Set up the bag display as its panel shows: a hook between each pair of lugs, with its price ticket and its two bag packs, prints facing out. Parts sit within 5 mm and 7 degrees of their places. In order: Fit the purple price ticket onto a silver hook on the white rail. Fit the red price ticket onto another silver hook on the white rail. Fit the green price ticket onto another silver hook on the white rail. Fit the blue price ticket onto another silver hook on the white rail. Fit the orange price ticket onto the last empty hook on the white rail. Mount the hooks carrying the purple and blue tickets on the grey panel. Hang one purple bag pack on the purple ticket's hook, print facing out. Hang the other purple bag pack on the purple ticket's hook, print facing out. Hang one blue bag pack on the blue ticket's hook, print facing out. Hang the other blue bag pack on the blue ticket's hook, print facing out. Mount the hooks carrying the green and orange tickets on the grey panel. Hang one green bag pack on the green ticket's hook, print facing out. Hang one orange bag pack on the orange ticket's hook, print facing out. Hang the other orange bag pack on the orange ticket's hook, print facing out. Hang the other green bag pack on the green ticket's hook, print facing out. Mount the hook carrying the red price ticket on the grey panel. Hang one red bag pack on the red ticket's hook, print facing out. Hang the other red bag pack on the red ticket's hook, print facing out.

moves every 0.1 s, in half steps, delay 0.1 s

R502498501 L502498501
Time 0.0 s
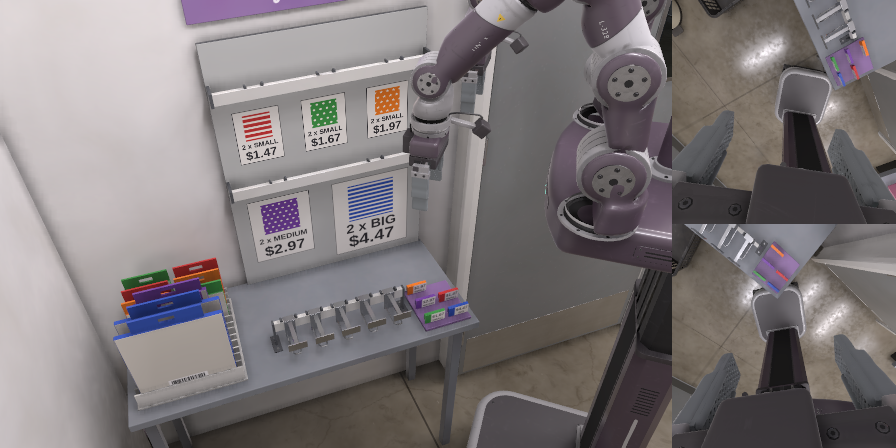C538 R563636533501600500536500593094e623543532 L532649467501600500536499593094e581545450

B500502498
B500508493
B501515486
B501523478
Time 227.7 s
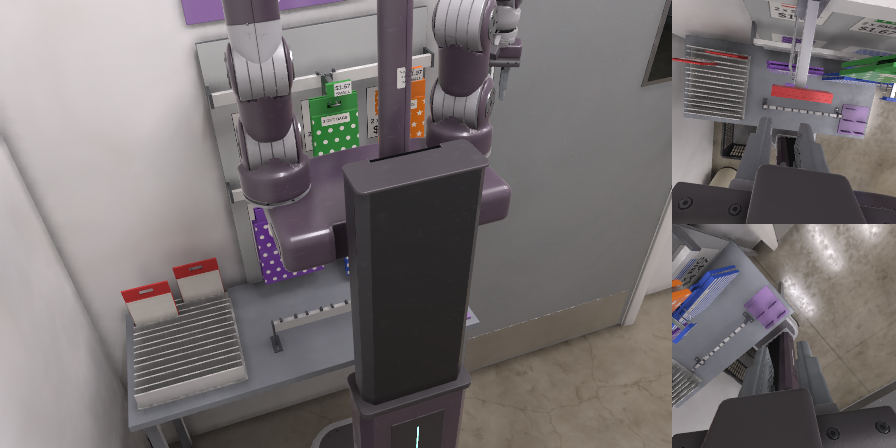C538 R579643553500600500598500480025e556539507 L446626523494597523596500527026e464536452

L431588486478526498500
L427592487482528499500
L429592487485530500500
L429594487490530499500
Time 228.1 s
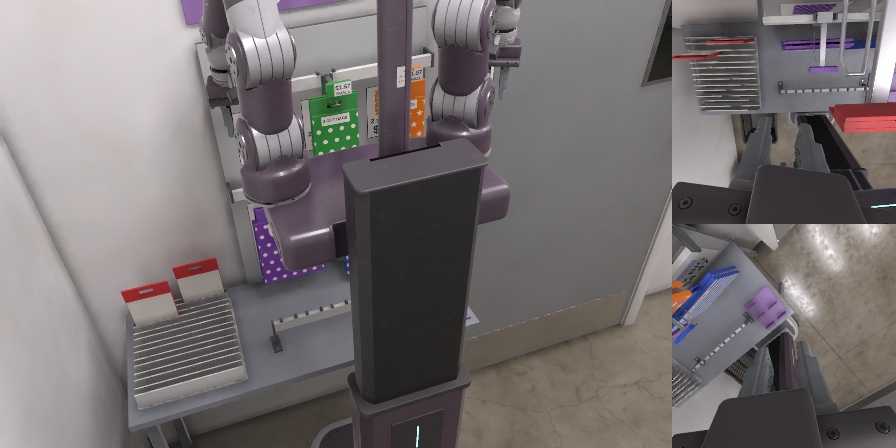C538 R579643554500600500598500480025e556539507 L431646520500600507600500506026e452537479

L432592490496532499500
L431594492500534500500
L433596493502536501500
L433596493504536499500
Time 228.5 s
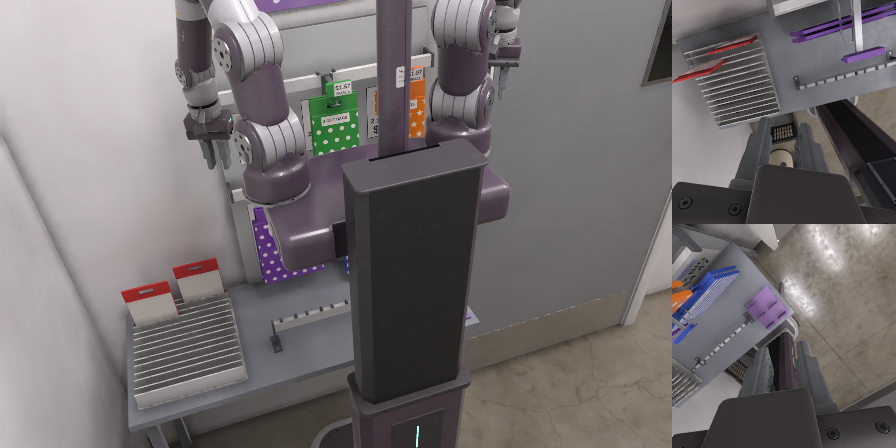C538 R579643554500600500598500480025e556539507 L417665519503600504598497482026e433548495

L435594495507536498500
L435596495508538500500
L435596494508540502500
L436596492508540502500
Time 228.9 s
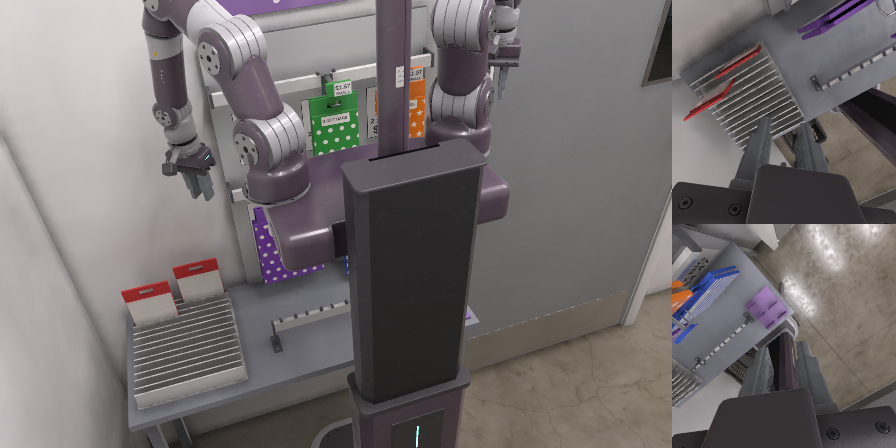C538 R579643554500600500598500480025e556539507 L403686518507600507590497456026e415565500

L436596492505540504500
L436596492504540507500
L434594491505542510500
L434594491505544510500
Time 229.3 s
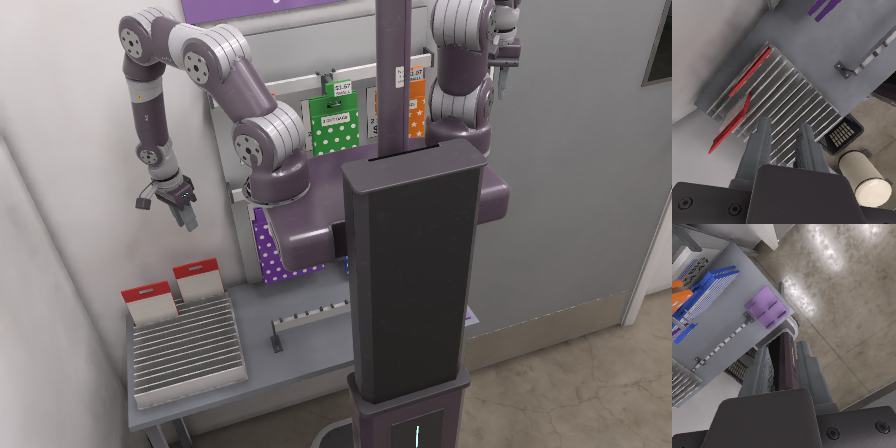C538 R579643554500600500598500480025e556539507 L392703517508599508576499435026e405580500

L434596489505544510500
L434594489505544512500
L439588488505542510500
L445578490504538509500
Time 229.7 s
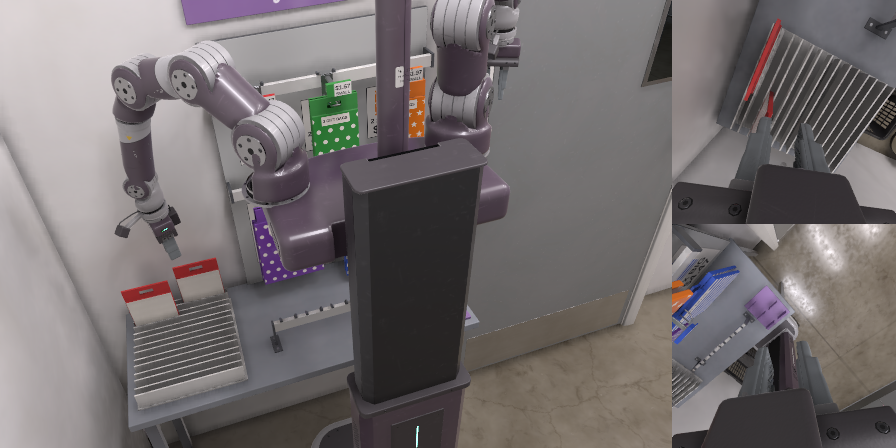C538 R579643554500600500598500480025e556539507 L378724515506599510552505415026e397601498

L459556492502528507500
L476536495503518505500
L488516497
hold
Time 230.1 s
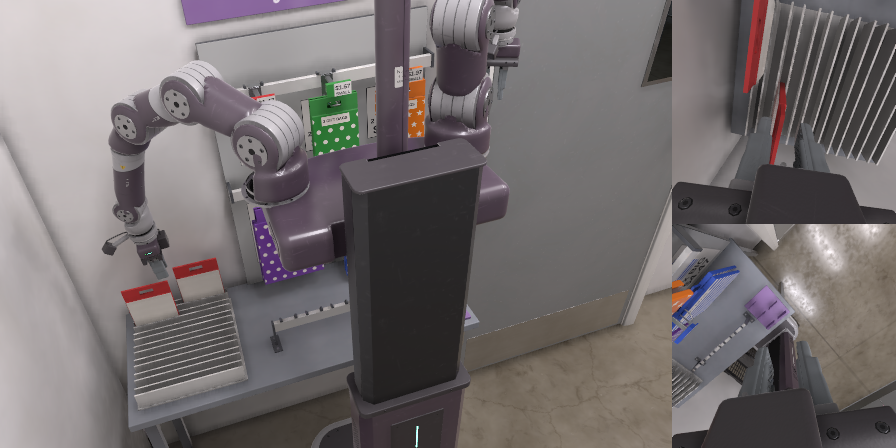C538 R579643554500600500598500480025e556539507 L368737514505599511531509405026e393617495

hold
hold
L502498501
L502498501500502500500
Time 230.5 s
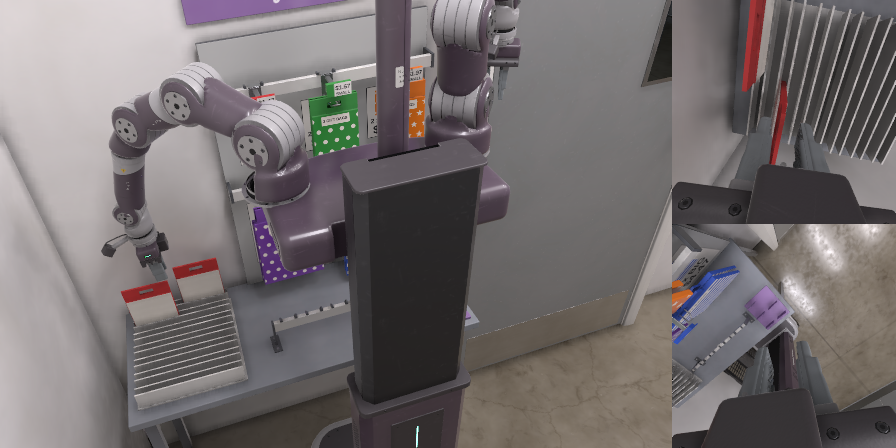C538 R579643554500600500598500480025e556539507 L368737514504599511531510406026e393617495

L502504501
L502516501
L501530502
L501540504
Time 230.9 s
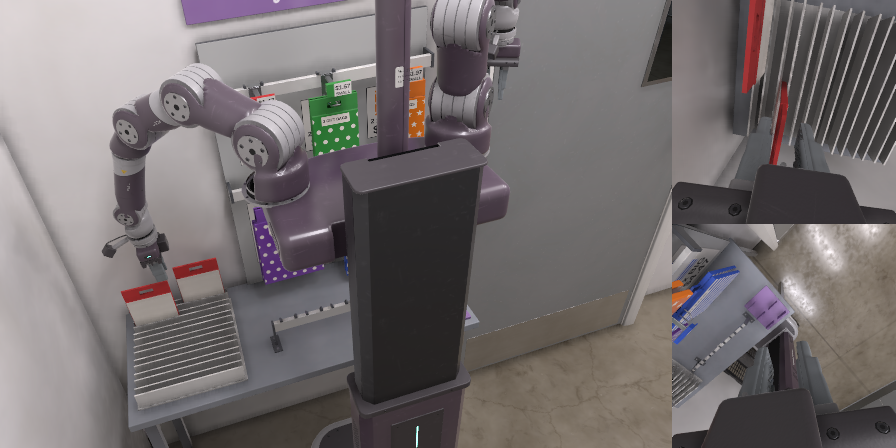C538 R579643554500600500598500480025e556539507 L368740514504599511531509405026e393621496

L501542504
L501534502
L502520501499500502474
L502506501
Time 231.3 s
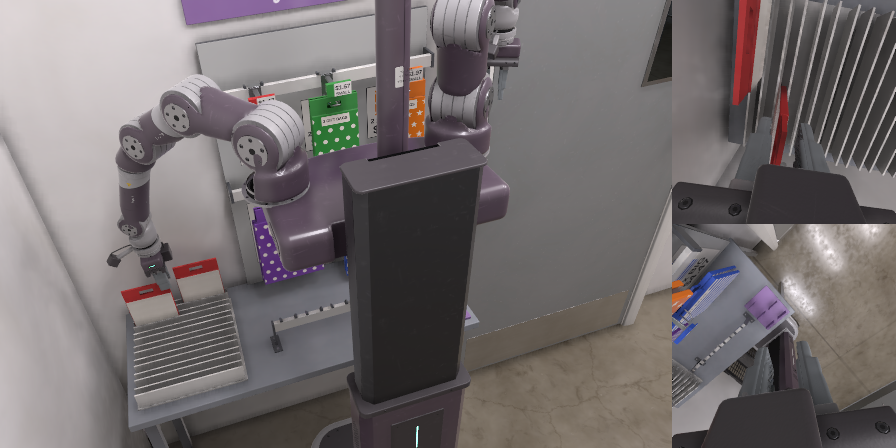C538 R579643554500600500598500480025e556539507 L368747515505599511530509405026e394628496

hold
L502500499
L502492499
L501480496
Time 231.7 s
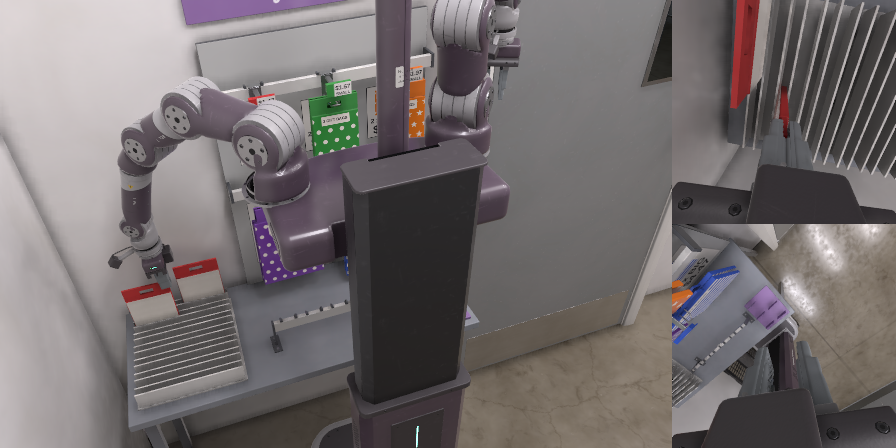C538 R579643554500600500598500480025e556539507 L368748515504599511531509405004e394629496

L501458496
L504438495
L506428493500498500500
L508426494498492499500
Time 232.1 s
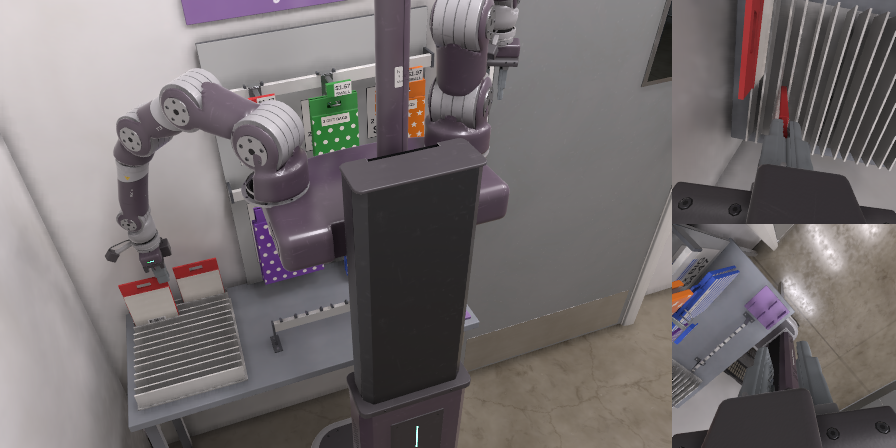C538 R579643554500600500598500480025e556539507 L368739515503599511531510405004e394617496

L515424498498478499500
L522422504497460497500
L527418508495446496500
L532418511493436496500
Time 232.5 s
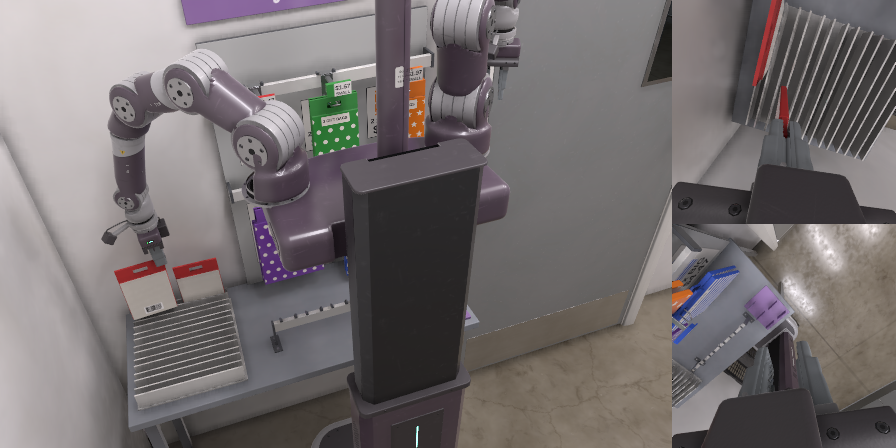C538 R579643554500600500598500480025e556539507 L371723515502600510550508414004e397600497

L536420513493430496500
L536422513495428496500
L536424511497428497500
L540426507497428495500
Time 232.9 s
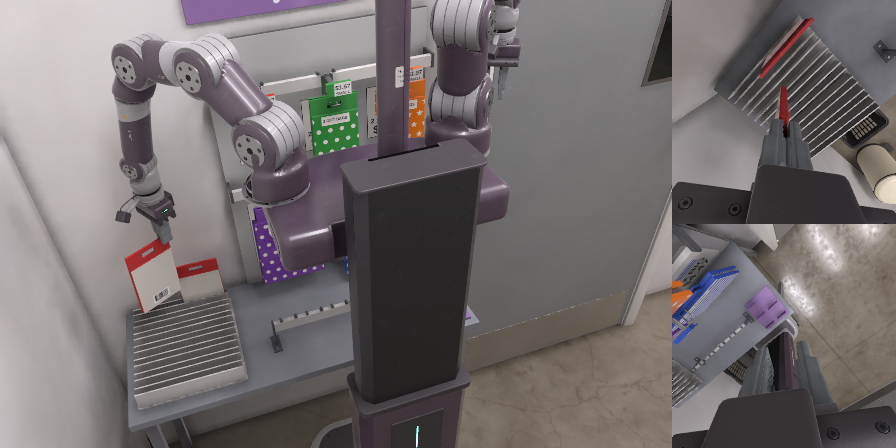C538 R579643554500600500598500480025e556539507 L378707517499600506585504448004e403583500

L544426507499428496500
L548426508499428498500
L552424507501428498500
L557424506500428500500
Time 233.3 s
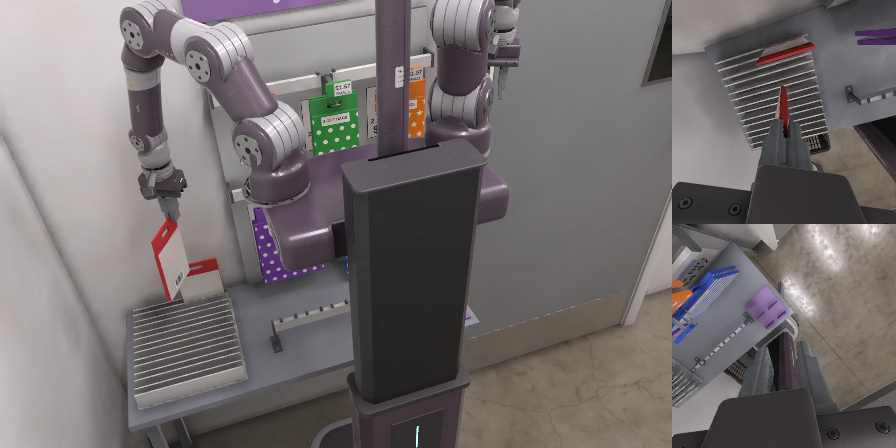C538 R579643554500600500598500480025e556539507 L388692519498600504600502498004e413568500

L559424505500428500500
L562426503500428500500
L563426504502428501500
L563428504502428499500
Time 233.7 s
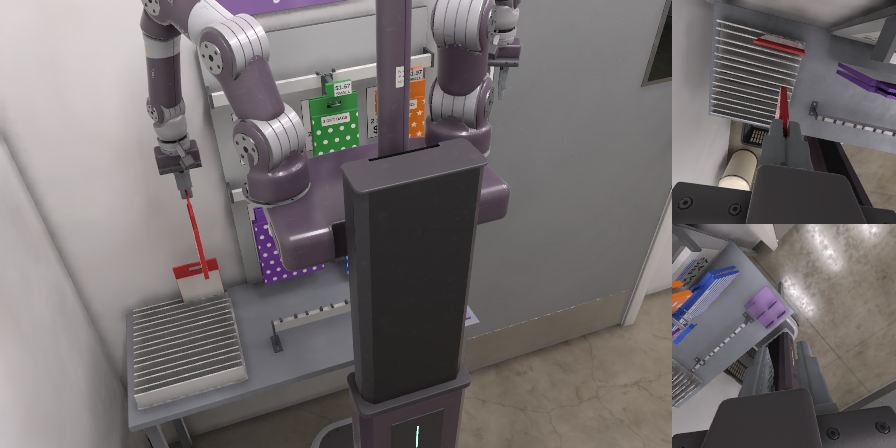C538 R579643554500600500598500480025e556539507 L400676520495600503588503548004e427555497

L563430504501428498500
L563432504501428498500
L565434505502428499500
L566436503502428499500
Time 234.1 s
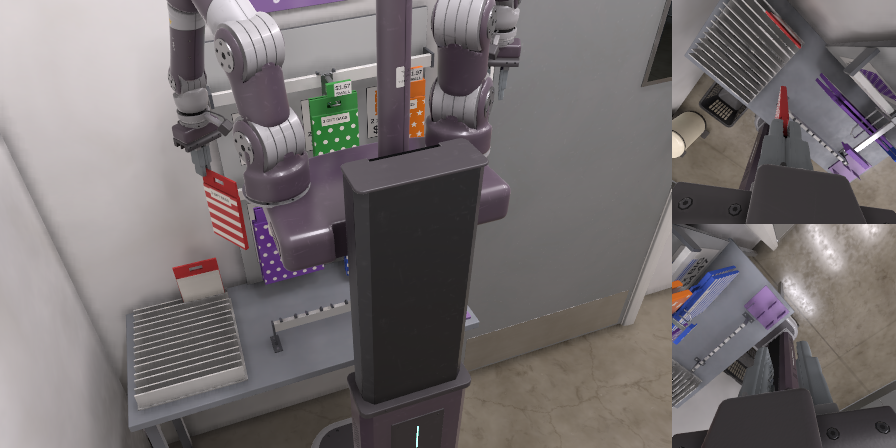C538 R579643554500600500598500480025e556539507 L413662521494600502552502585004e442545489

L568436503502428499500
L567436505502428499500
L567440505502430499500
L563444506501434498500
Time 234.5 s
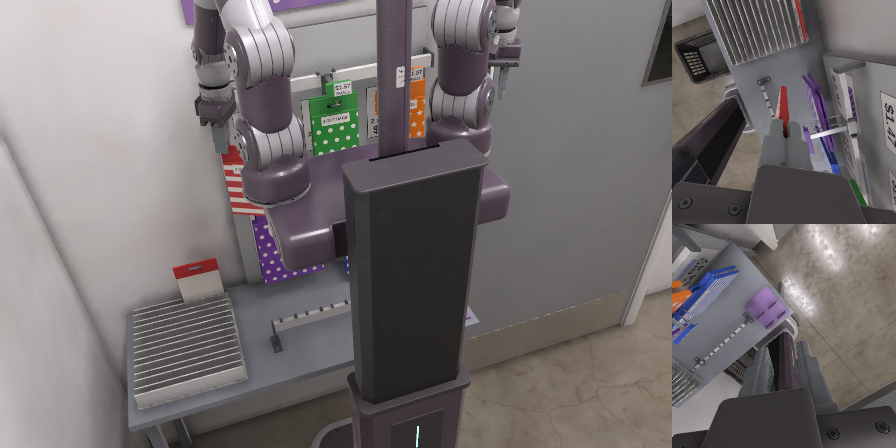C538 R579643554500600500598500480025e556539507 L425650521493600500510500600004e452540482

L553456505501446498500
L536470504501464498500
L518482503501478498500
L506492500
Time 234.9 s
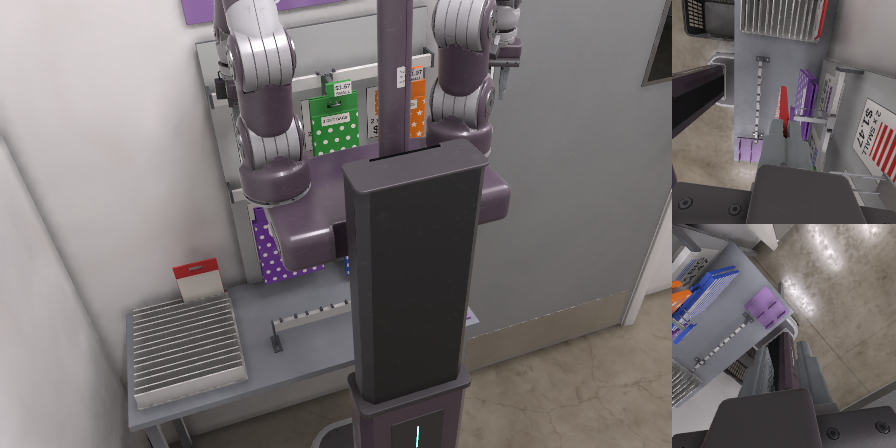C538 R579643554500600500598500480025e556539507 L437641522493600498470500595004e458538474

hold
hold
L495500511
L491500522
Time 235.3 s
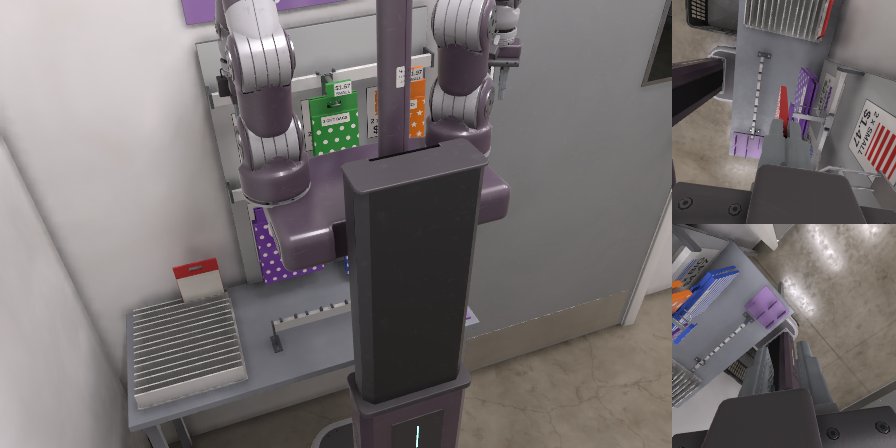C538 R579643554500600500598500480025e556539507 L437640522494600498468500595004e458538474

L485502535
L483502545
L482504549
L483504545
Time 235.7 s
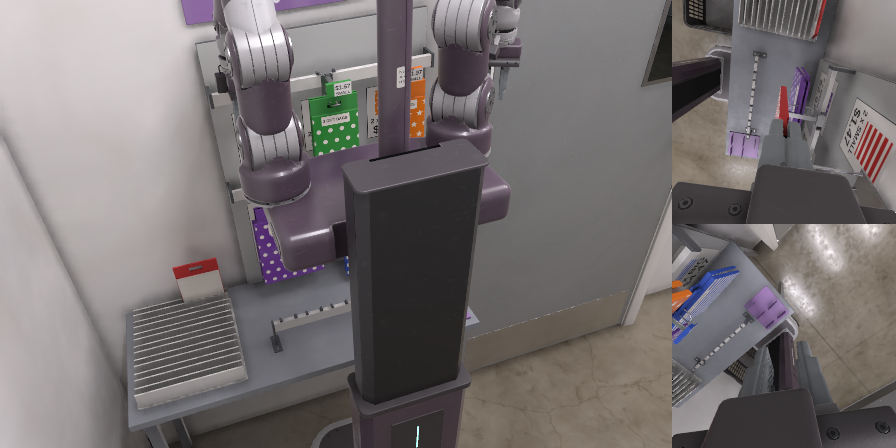C538 R579643554500600500598500480025e556539507 L435641529494600497468501595004e455539481

L483504543
L484504541
L484502539
L487502536
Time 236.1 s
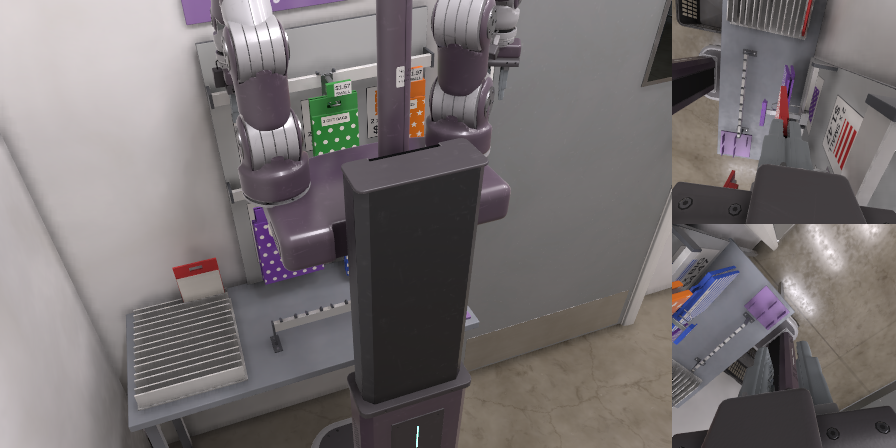C538 R579643554500600500598500480025e556539507 L431642539494600497468501595004e452541489

L491504524
L495508511
hold
hold
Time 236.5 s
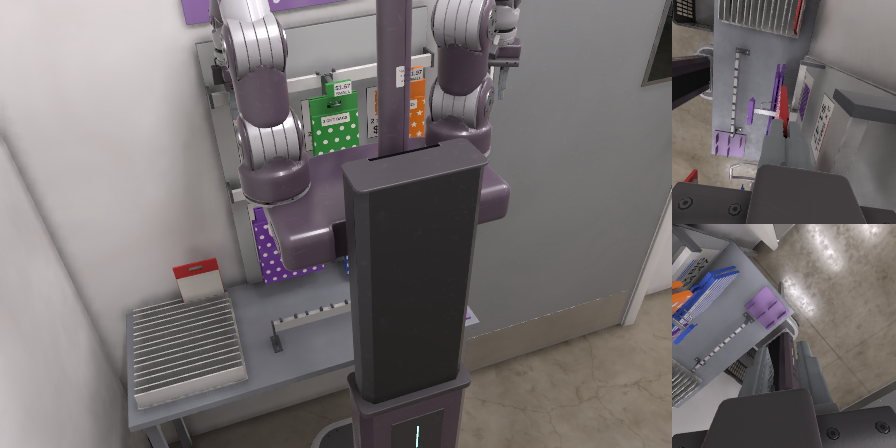C538 R579643554500600500598500480025e556539507 L429643545494600498468500595004e450543494

hold
L501500498
hold
L501500498
L501500498
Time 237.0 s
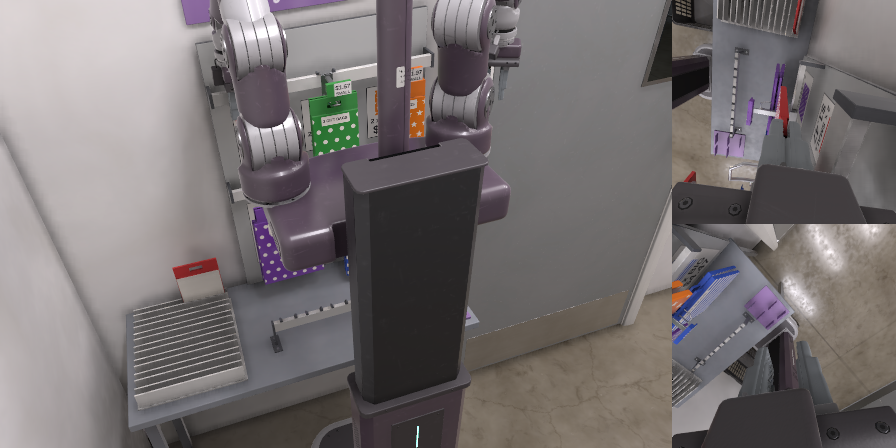C538 R579643554500600500598500480025e556539507 L429643545494600498468500595004e450543495

hold
hold
L501500498500500500510
L501500498500500500506
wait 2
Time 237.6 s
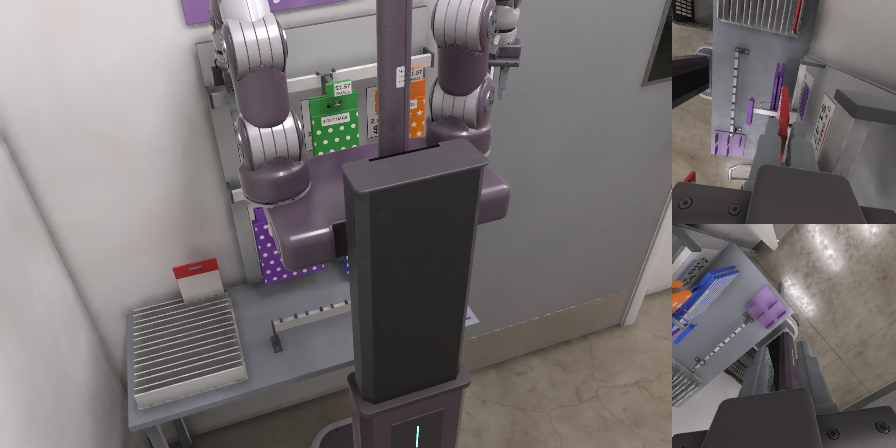C538 R579643554500600500598500480025e556539507 L430644545494600498468500595010e450543495

L497492497
L493480496
L490470491
L487464481
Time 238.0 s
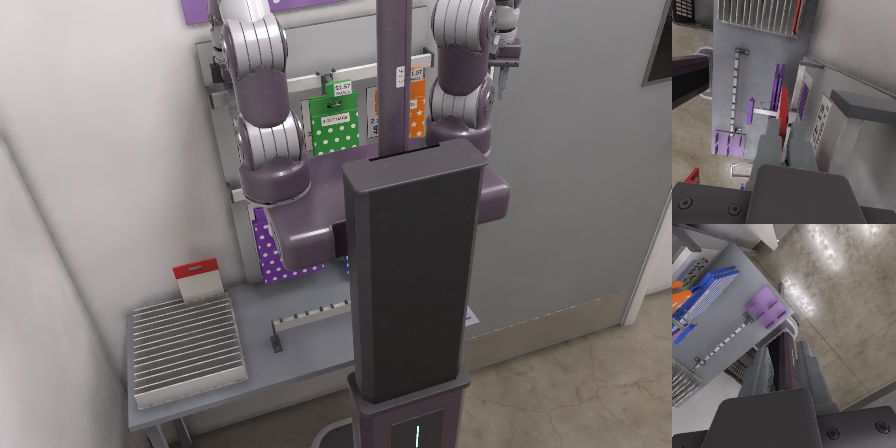C538 R579643554500600500598500480025e556539507 L428640544494600498468500595010e451542492

L486470469
L491482452
L494492427
Re500502500 L493494404e519476437
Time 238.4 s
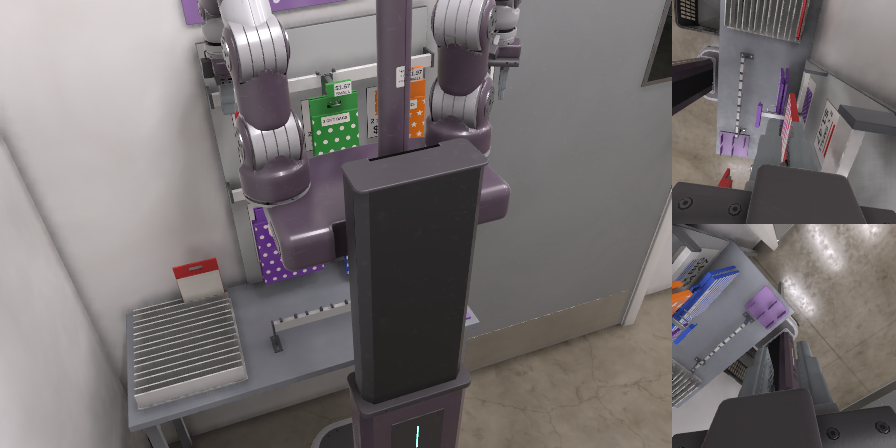C538 R579643554500600500598500480025e556539507 L426636537494600498468500595010e452540487

L492494391
L491496389
L492500400498500501516
L491504418
